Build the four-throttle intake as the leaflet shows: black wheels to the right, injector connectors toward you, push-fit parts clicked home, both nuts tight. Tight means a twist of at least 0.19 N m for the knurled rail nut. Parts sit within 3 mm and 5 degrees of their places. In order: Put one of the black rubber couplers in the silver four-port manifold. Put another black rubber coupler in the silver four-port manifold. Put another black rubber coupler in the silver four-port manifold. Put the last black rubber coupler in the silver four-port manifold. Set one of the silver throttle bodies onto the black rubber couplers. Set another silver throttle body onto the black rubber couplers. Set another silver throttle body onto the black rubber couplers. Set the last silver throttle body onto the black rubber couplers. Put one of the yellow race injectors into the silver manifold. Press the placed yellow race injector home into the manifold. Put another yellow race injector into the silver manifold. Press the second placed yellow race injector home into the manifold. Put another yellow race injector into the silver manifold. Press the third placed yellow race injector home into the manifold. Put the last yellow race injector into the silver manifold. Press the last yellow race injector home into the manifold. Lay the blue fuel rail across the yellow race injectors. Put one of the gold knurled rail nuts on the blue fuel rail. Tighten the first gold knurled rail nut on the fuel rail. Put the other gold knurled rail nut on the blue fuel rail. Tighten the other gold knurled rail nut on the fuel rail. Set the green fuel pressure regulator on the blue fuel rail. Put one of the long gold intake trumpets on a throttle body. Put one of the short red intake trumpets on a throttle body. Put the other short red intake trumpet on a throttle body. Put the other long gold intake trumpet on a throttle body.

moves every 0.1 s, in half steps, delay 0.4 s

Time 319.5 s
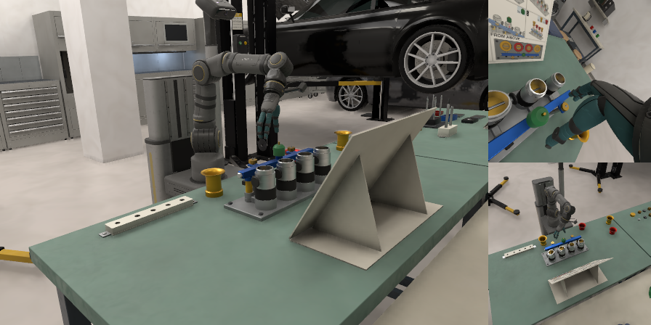C516 R517559529498600500458500409081t513491604i518585605m503588605e467515605

R446508496498418499500
R448512497500418500500
R449516496500418500500
R451520497500418500500
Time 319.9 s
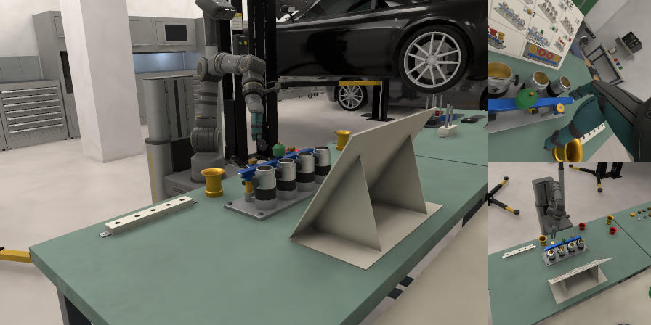C516 R507559529499600500501500400081t513489603i518586605m503589605e467516624

R453522498500416500500
R453524498500416500500
R455524497500416500500
R455526497500416500500
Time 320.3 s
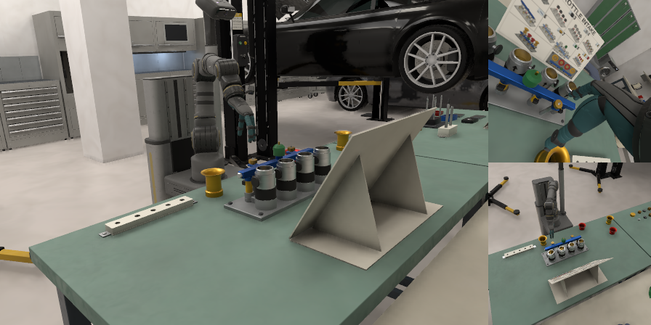C516 R499561529500600499544499410081t513489603i518586605m503589605e461516626

R455528497500416500500
R455530497500416500500
R453534498500418500500
R453536498500418500500
